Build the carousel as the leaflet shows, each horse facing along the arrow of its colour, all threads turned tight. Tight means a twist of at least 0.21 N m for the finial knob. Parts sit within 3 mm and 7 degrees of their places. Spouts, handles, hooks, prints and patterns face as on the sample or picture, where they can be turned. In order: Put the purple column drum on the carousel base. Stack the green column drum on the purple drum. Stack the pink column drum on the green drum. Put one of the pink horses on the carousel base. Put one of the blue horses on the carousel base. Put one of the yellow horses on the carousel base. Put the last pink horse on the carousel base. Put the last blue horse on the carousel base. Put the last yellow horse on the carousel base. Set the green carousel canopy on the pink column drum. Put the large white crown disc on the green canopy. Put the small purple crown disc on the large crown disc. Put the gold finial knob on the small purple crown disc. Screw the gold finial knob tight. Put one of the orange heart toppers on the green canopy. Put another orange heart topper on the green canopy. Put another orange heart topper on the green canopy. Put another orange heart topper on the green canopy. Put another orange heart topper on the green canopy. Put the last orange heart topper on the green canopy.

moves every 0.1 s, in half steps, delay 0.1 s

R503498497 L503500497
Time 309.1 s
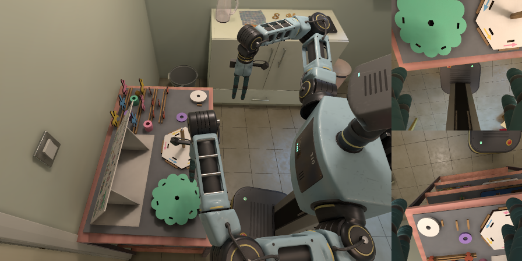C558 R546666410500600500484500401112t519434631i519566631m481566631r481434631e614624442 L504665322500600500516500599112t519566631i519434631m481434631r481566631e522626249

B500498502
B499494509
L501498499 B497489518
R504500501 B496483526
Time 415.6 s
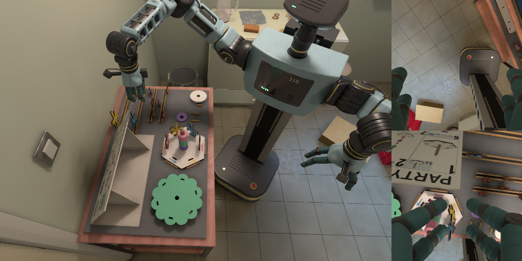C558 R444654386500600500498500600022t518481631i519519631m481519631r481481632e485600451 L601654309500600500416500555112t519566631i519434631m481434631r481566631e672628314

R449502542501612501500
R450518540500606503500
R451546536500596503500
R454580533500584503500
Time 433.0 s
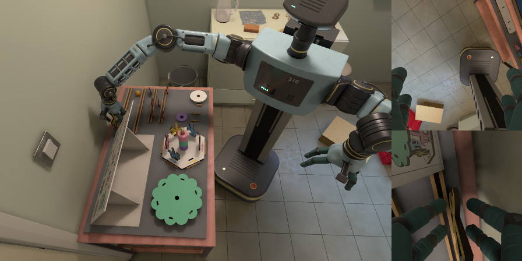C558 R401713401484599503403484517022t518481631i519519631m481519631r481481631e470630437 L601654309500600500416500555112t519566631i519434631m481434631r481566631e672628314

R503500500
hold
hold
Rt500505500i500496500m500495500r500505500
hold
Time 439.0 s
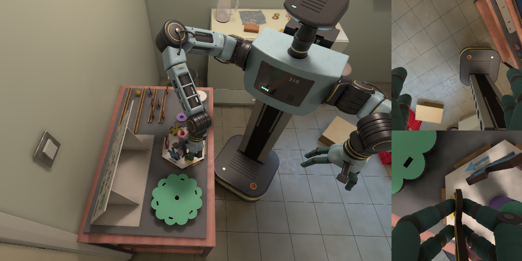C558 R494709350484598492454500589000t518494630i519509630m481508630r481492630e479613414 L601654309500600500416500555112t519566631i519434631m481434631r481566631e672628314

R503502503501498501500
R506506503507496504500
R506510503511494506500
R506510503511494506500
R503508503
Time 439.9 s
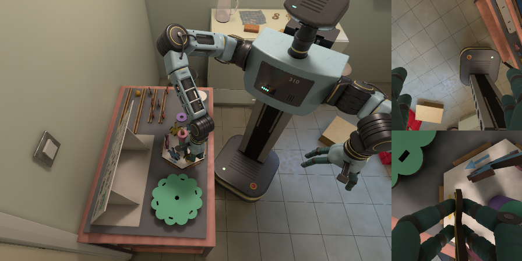C558 R495711350481598497451493587000t518494630i519509630m481508630r481492630e480614410 L601654309500600500416500555112t519566631i519434631m481434631r481566631e672628314

R511504514e494506506
R510504513
R510504513
R506506509503500497500
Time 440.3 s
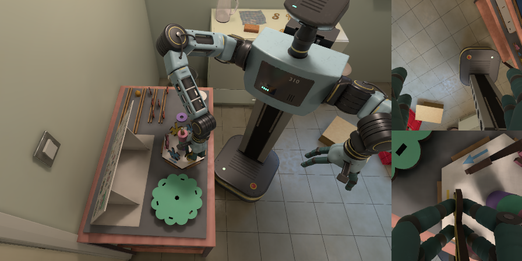C558 R497711352481598497451493587000t518494630i519509630m481508630r481492630e479615411 L601654309500600500416500555112t519566631i519434631m481434631r481566631e672628314

R501508504504500493500
R496510499507500487500
R490510496509500483500
R487510496510500479500
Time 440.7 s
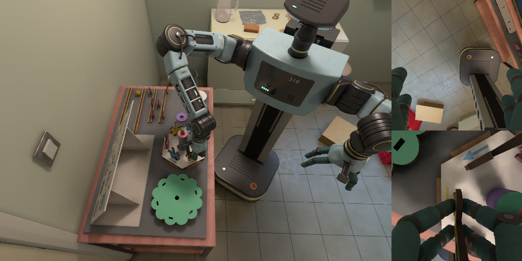C558 R497712352483599499451493587000t518494630i519509630m481508630r481492630e479616411 L601654309500600500416500555112t519566631i519434631m481434631r481566631e672628314

R487514496510502479500
R501500501497500503500
hold
hold
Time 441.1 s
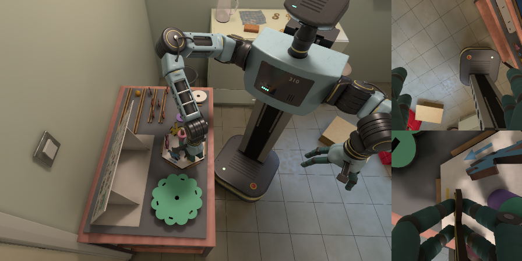C558 R496713351492600503451493587000t518494630i519509630m481508630r481492630e478618411 L601654309500600500416500555112t519566631i519434631m481434631r481566631e672628314

hold
hold
hold
hold
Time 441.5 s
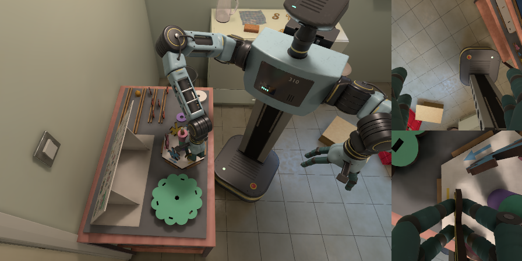C558 R496712352487599501451493587000t518494630i519509630m481508630r481492630e479616411 L601654309500600500416500555112t519566631i519434631m481434631r481566631e672628314

R499500501503500497500
R497504500504500493500
R496508499506500489500
R494510497506500489500
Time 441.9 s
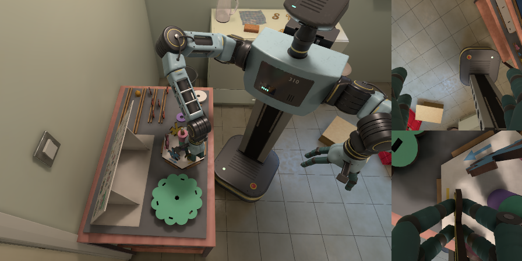C558 R496712352489599502451493587000t518494630i519509630m481508630r481492630e479617411 L601654309500600500416500555112t519566631i519434631m481434631r481566631e672628314

R493514499506500489500
R493514499506500489500
hold
R497508500
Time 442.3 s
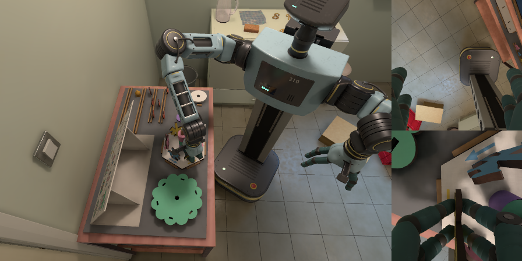C558 R495714351495600505450493586000t518494630i519509630m481508630r481492630e478619411 L601654309500600500416500555112t519566631i519434631m481434631r481566631e672628314

hold
Rm500465473
hold
Rt500519489i500468477m500466474r500532477
Rt500510495i500483491m500482490r500517491
R500502503t500499500i500501500m500501500r500499500
Rt500498500i500503500m500503500r500498500
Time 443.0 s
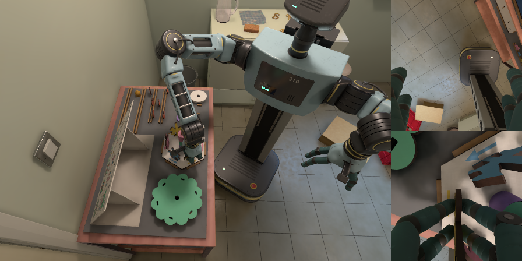C558 R495714351496600506450493586001t518493630i519510630m481508630r481491630e478620410 L601654309500600500416500555112t519566631i519434631m481434631r481566631e672628314

R500500503t500496500i500504500m500504500r500496500
R500498503t500490500i500509500m500509500r500491500
R500496503t500489500i500510500m500509500r500491500
R500488503t500492501i500505501
R500478503t500497501
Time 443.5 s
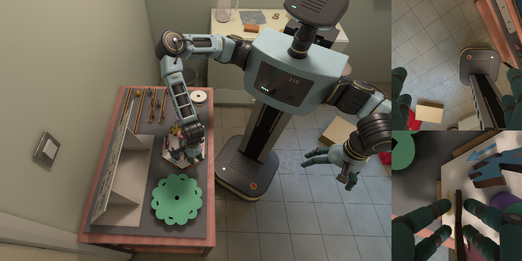C558 R495714351497600506450493586017t518484630i519518630m481516631r481484631e478620411 L601654309500600500416500555112t519566631i519434631m481434631r481566631e672628314

R500454503
R501426501e500476523
R501394501e502466531
R501370501e507458535
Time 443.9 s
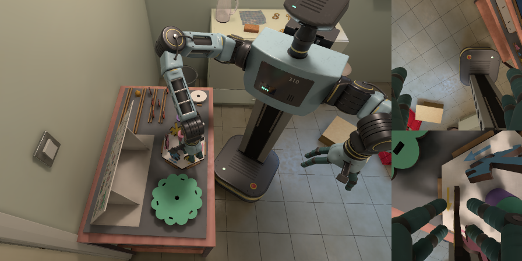C558 R495708351496600506450493586022t518481631i519519631m481520631r481481631e478617413 L601654309500600500416500555112t519566631i519434631m481434631r481566631e672628314

R500356503m500499500e509454535
R500350503e514454531
R501354501e517456526
R503366503e518462519
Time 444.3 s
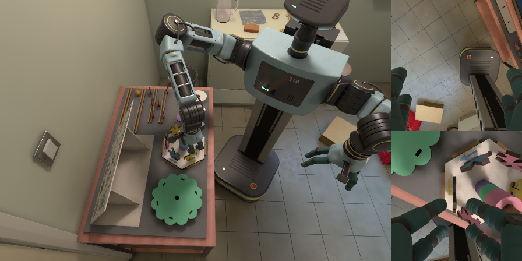C558 R495686351496600505450494586022t518481631i519519631m481519631r481481631e479610419 L601654309500600500416500555112t519566631i519434631m481434631r481566631e672628314

R503388503e517468512
R501414501e513476504
R501444501
R500470503
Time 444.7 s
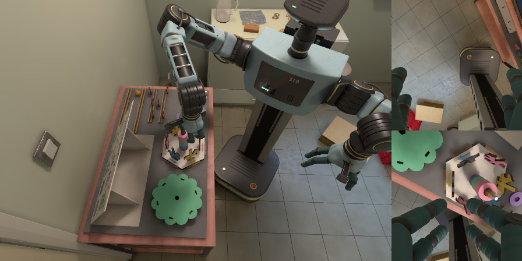C558 R495667351497600505450494586022t518481631i519519631m481519631r481481631e481605422 L601654309500600500416500555112t519566631i519434631m481434631r481566631e672628314

hold
hold
hold
hold
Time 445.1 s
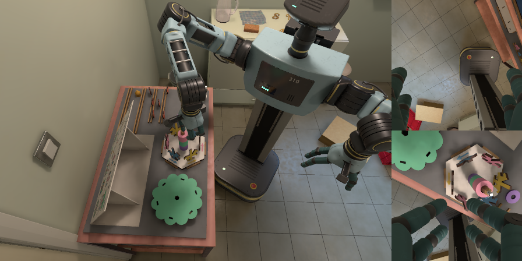C558 R495663351497600506450493586022t518481631i519519631m481519631r481481631e482603423 L601654309500600500416500555112t519566631i519434631m481434631r481566631e672628314

B500500499
B501502495
B503506487
B504510478
B506514469
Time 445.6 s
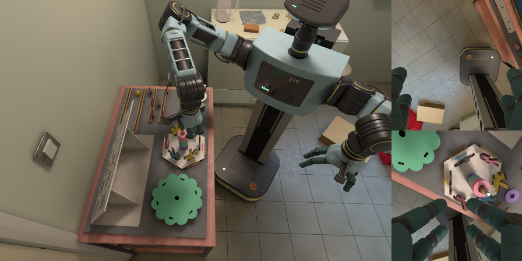C558 R494663352497600506452493588022t518481631i519519631m481519631r481481631e482603424 L599654308500600500418500557112t519566631i519434631m481434631r481566631e670628312

B508518461
R503498500 B509521453
B511524446
B512527439
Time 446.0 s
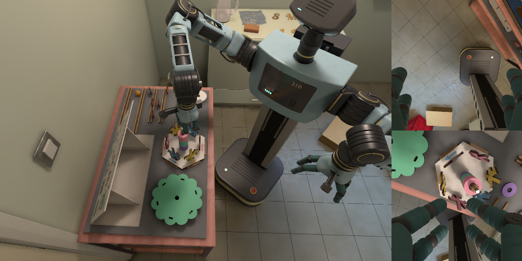C558 R491663358498600506464493593022t518481631i519519631m481519631r481481631e488603430 L590654301500600500426500567112t519566631i519434631m481434631r481566631e662628297

B514530433
B515531429
B516533425
B516534422
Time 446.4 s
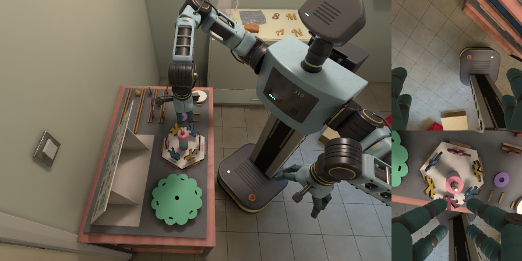C558 R488663368499600507484493598022t518481631i519519631m481519631r481481631e499603439 L573654292500600500441500581112t519566631i519434631m481434631r481566631e643628274

B517535419
B518536418
B518536418
B517535420
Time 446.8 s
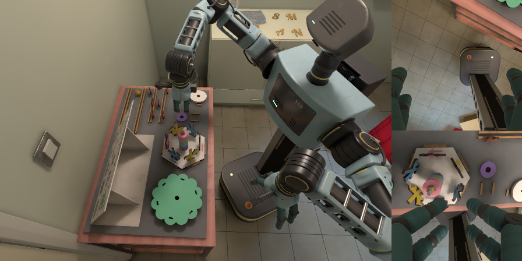C558 R487663381501600507508493599022t518481631i519519631m481519631r481481631e515603447 L551654287500600500462500593112t519566631i519434631m481434631r481566631e615628252

B516534422
B516533424
B515532428
B514530433
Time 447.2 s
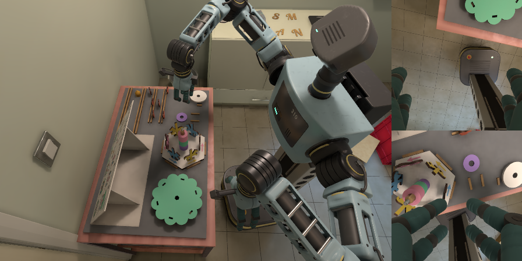C558 R490663393502600506531493595022t518481631i519519631m481519631r481481631e532603451 L529654286500600500485500599112t519566631i519434631m481434631r481566631e583628238

B513527438
B512524444
B510521451
B508518459
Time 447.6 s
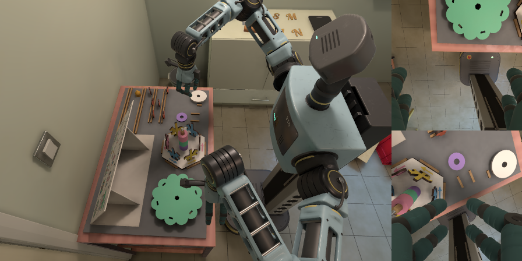C558 R493663402503600506548493587022t518481631i519519631m481519631r481481631e546603451 L512654290500600500503500600112t519566631i519434631m481434631r481566631e555628232

B506515468
B504511476
B502507485
B501503493
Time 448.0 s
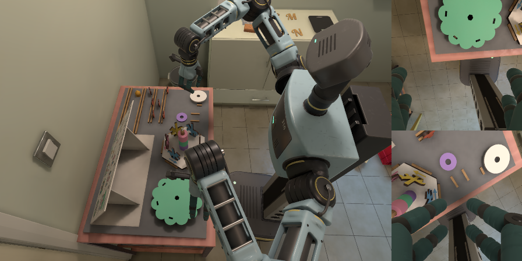C558 R495663406504600506556493583022t518481631i519519631m481519631r481481631e554603450 L504654293500600500513500599112t519566631i519434631m481434631r481566631e540628231

hold
hold
hold
hold
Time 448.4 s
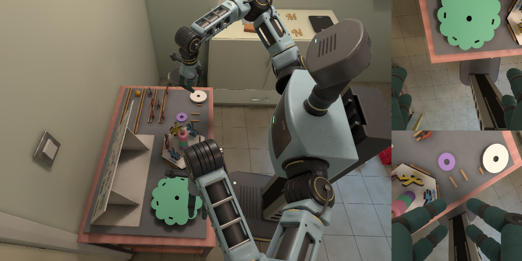C558 R496663407504600506556493582022t518481631i519519631m481519631r481481631e555603450 L504654293500600500513500599112t519566631i519434631m481434631r481566631e539628231

hold
hold
R506496509500506500500
R510490524501516501500
